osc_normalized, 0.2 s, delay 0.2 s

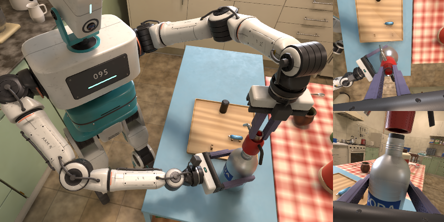R 581 275 949, 37 92 -10, 93 -37 0, 96. L 577 263 1152, 0 0 -100, 67 74 1, 24. Base. Camera 695 -150 1677, -50 38 -78, 60 80 0

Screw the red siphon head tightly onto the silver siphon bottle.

[0.000, 0.000, 0.000, 0.000, 0.000, 0.000, -0.34, 0.003, 0.000, -0.068, 0.000, 0.000, 0.000, 1.00, 0.000, 0.000, 0.000]
